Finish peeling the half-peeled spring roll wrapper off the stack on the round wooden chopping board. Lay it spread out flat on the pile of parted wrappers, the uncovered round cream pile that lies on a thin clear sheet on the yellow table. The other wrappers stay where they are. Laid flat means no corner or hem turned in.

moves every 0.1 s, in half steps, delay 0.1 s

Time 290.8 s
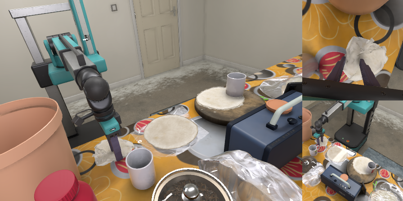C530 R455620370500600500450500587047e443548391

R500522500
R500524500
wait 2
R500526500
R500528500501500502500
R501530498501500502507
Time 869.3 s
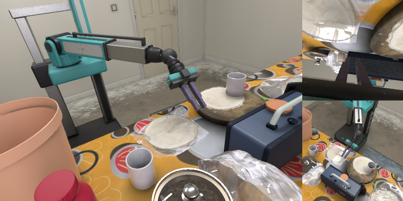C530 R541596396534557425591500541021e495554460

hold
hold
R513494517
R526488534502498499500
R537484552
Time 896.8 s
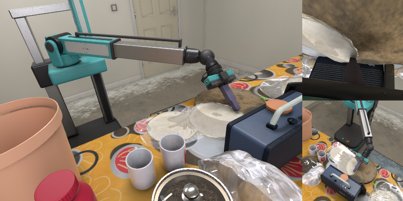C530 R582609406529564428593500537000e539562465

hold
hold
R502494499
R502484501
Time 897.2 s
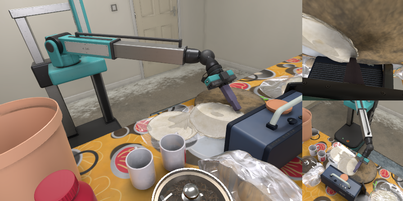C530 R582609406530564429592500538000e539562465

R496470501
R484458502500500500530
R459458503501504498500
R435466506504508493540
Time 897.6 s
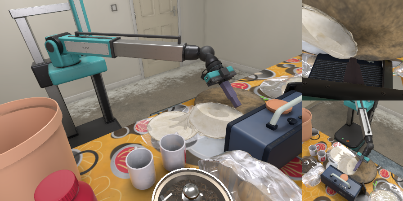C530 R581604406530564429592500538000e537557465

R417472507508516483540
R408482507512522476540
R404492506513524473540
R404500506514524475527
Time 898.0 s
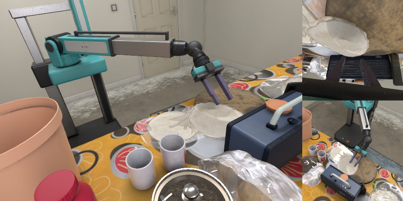C530 R565598408530565430595488529057e522551466

R407508507511520480500
R412518504507514488500
R428532502
R452540501
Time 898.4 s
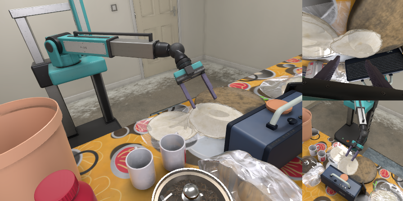C530 R548599409530565431595472515084e502551468

R475540501
R489534499
R498518499
hold
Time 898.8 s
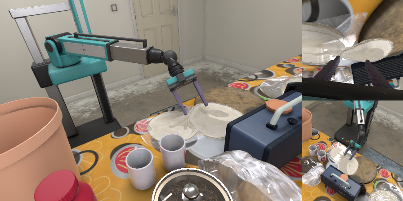C530 R539606409530566431595471513084e496558469

hold
hold
R496508501501500498500
R492514500500500494500
R492516500
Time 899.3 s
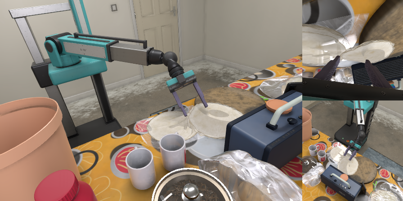C530 R539608409530566431595471513084e496559469

R498514501
R502512499
R502510499
R500506500
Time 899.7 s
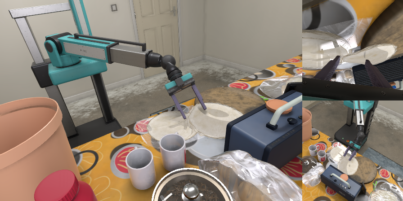C530 R538611409531565430594469513084e494562469

R500504500
hold
R500502500
hold
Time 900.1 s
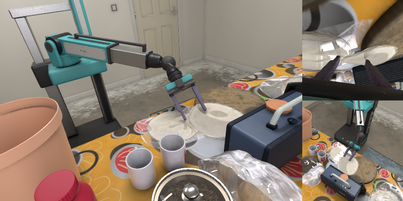C530 R538612409531565430594469513084e494563469

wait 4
R500504500
R500508500
R500510500
R498510501
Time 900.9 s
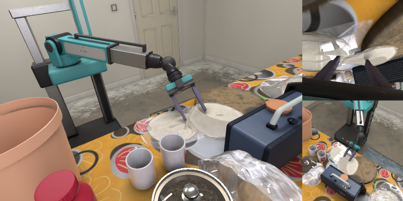C530 R538613409531565430594469513084e494564469

R498512501
R500514500
hold
hold
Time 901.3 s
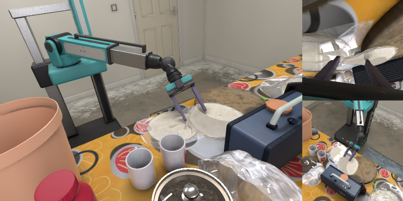C530 R538613409532564430594468513084e494564469

hold
R500514500503500503506
R502516499504500505500
R506516500502500508512
R509516502502500508500
R508518500502500508509
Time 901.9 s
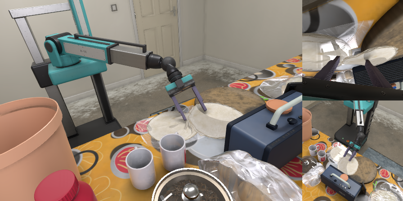C530 R539613409531564430594469514093e495564469

R508518500504502505500
R508518500504502505506
R511518501504500505500
R509518502503500503500
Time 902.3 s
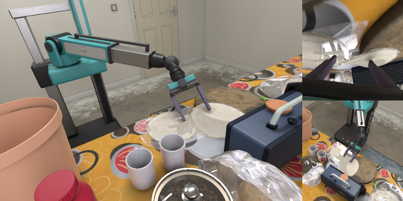C530 R540613410528565429596474513107e499564469

R507520502503500503500
hold
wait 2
R504518501
hold
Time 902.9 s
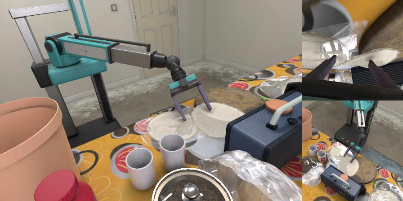C530 R541613410527565429596474513108e500564470

hold
R504518501503498503507
R509518502
R511520501504500505514
R513520503504500507500
R513520503502500508520
R513520501502498508500
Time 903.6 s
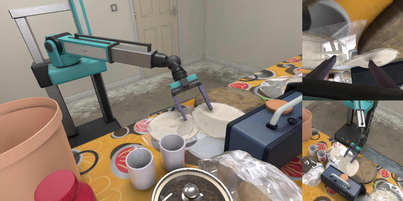C530 R542613410527565429596475513108e501564469

R511520501503498510500
hold
hold
hold
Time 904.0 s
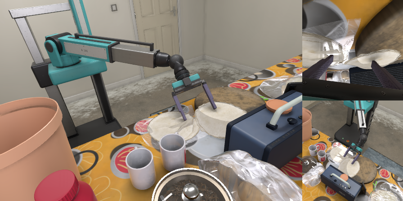C530 R544613410525566429597478514127e504564470

hold
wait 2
R502502499500500500500
R502498499503500503500
R504492499503502503495
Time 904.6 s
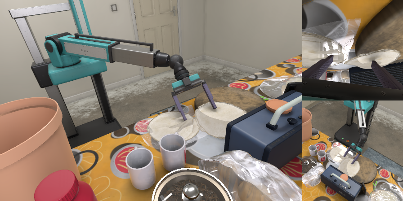C530 R544613410526565429596477514128e503564470

R508478498503502503500
R516466500499502504473
R532458497495506512500
R549458497488510518460
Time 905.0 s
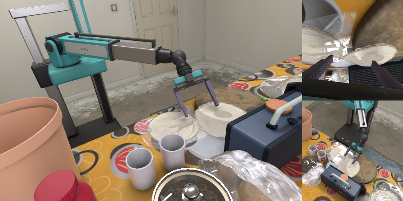C530 R546608410522567429597481512120e507559469

R563464497486512523475
R568476498484514525500
R566490498487512520500
R560502498493506510500
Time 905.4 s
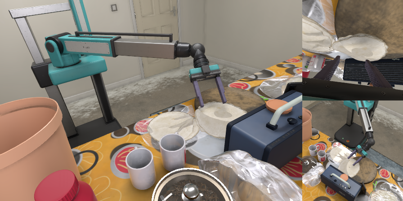C530 R559601409505562421600498504084e529556472

R541514499497502505500
R523522500
R509518502
hold
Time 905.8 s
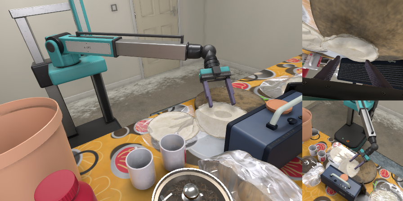C530 R567604409501560420600502502084e542559473

hold
hold
hold
R500506500498500499500
R498512501497498497500
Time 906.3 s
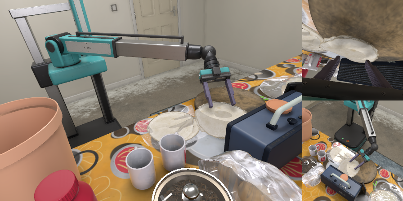C530 R567605409501560420600501502084e542560473

R498518501
R499518498499500498500
R500514500
R500510500
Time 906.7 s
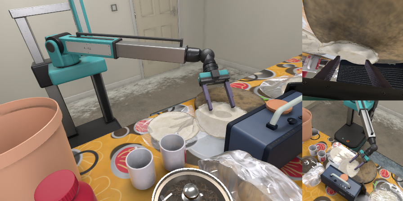C530 R566608409503559419600500503084e541563474

hold
hold
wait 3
R500506500
R500510500
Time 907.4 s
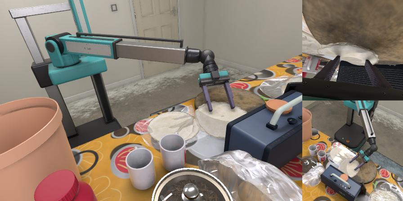C530 R566609409503559419600500503084e541564474

R500514500
R500518500
hold
hold
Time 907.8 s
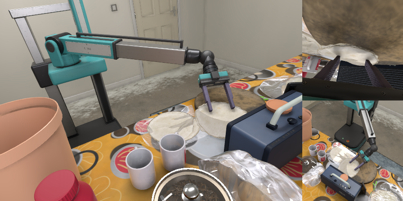C530 R566609409503558418600500503084e541565474

R503518503
R508518506504498499500
R512518513504496499500
R517516518504492499500
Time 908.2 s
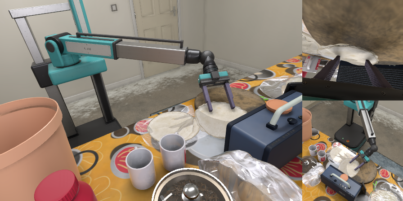C530 R567609410503557418600500504084e542566474

R520516521504490499500
R523518523504490499500
R523516523504490501500
R523516523504490501500
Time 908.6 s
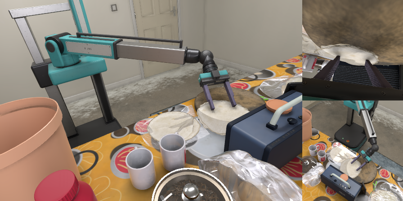C530 R570609413508557418600500509084e541566477

R517518516
R509518510506496498500
hold
hold
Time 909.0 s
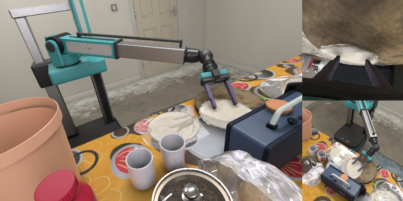C530 R572609415511557419599500513084e541566479

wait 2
R507516509504494501500
R509516516504486499500
R509516524504480499500
R508516527504476501500
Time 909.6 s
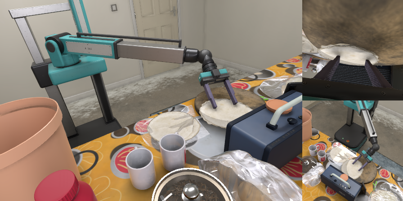C530 R573609416514557419598500517084e539566480

R507516531504474501500
R505516534506472498500
R504516536506470498500
R502516537504468501500
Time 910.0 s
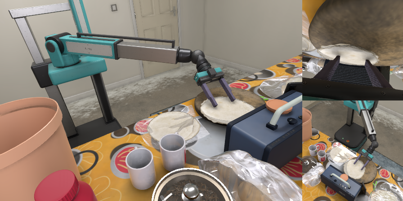C530 R574609422528557423594500534084e531566483

R503514539504468501500
R501514541504468501500
R499514542504468501500
R499514542504468501500
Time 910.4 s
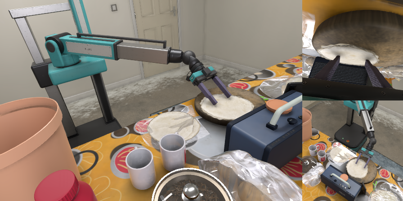C530 R574609429544557431584500554084e519565485

R499514540504468501500
R499514540504470501500
R498514536504472501500
R497514534504474501500
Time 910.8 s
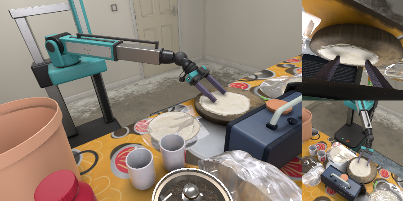C530 R574609437558557442570500571084e509565485

R498514530504478501500
R499514525504482501500
R499514517504488501500
hold
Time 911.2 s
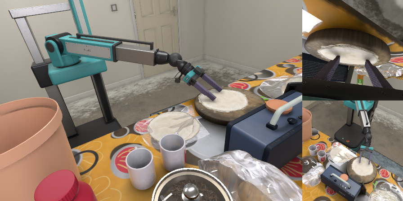C530 R573609442567557452558500581084e503565484

hold
hold
R502496501502500501500
R501490502505502503500
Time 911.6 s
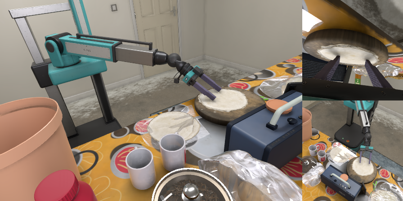C530 R573609443568557454556500583084e502565484

R500484494505510505500
R498484486505522505500
R503488487503532503500
R509492493501536502500
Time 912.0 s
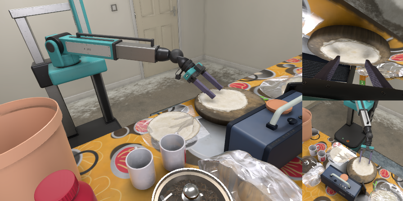C530 R573606441561560449565499576084e505561484

R510496499499538502500
R510498499499540502500
R510500497500540500500
R510500497500538500500
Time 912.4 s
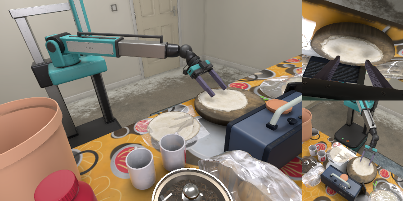C530 R575605441544561434583500555084e518560492

R508502498500538500500
R508502498499538502500
R506504498499538502500
R504506501498534501500
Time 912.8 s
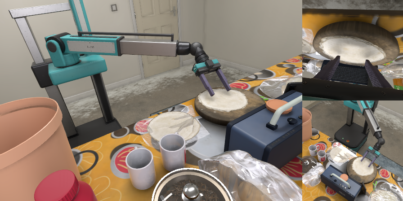C530 R576606440524561424595500531084e533560498

R502508501500528500500
R502510501500522500500
R502512499500514500500
R502512499500508500500
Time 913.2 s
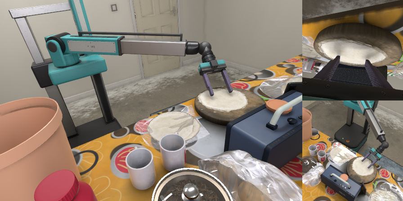C530 R577607441509560421599500512084e545562500

R500508500
hold
hold
hold
R500504500
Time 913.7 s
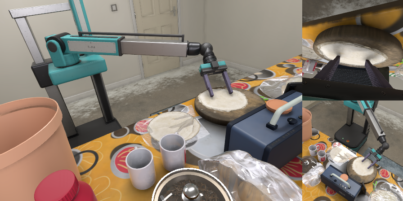C530 R577609441508560421600500510084e547563500

R500508500
R500514500
R500518500
hold
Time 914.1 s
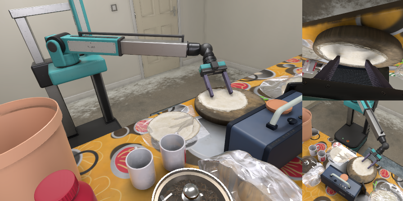C530 R577609441508560420600500510084e547564501

hold
R500518500502496501500
R498518499502488501500
R496516499505480503500
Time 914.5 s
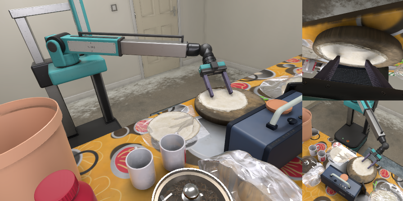C530 R577609441509559420599500512084e547565501

R494518500505474503500
R493518498504470501500
R491516498502466501500
R491516496503464503500
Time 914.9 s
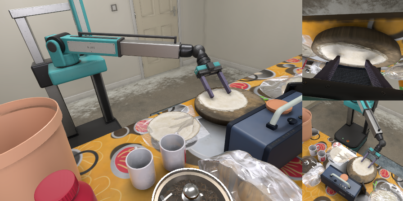C530 R576609441524559423595500530084e537565499

R491518496503462503500
R491518496505462503500
R491516496503462503500
R492516494503462503500
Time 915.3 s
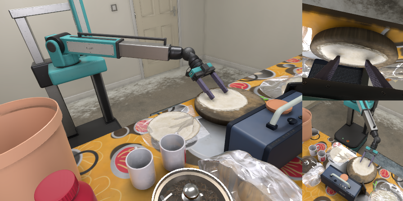C530 R575609440543559432584500554084e522564495

R492516494503464503500
R492516494503466503500
R494514493503468503500
R494514493501472504500
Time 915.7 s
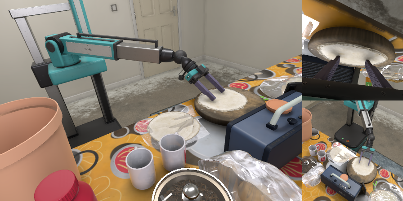C530 R573609440559559445568500573084e510564487

R495514495501476504500
R495514497501482504500
R497514497
hold
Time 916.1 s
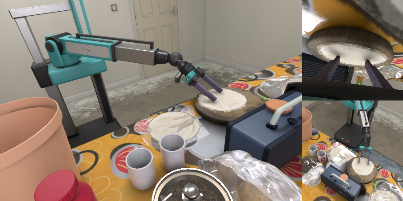C530 R573609440566560454557500582084e504564481

hold
R499496498501498502500
R499490496
R499484496501500502500
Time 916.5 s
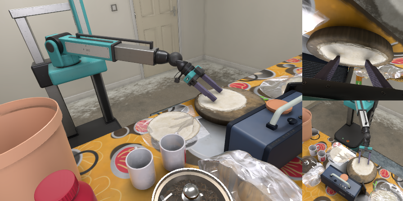C530 R573609439566560455556500583084e503563480

R499478496
R496476495
R493476490
R487476485502506501500
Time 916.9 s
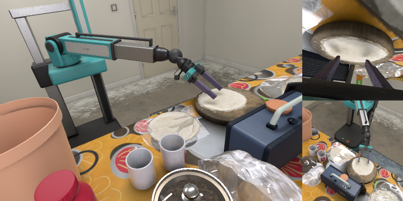C530 R572604438566560455557500582084e503559479

R483476478502512501503
R479478470502518501500
R474480466503524503500
R469484465505528505500
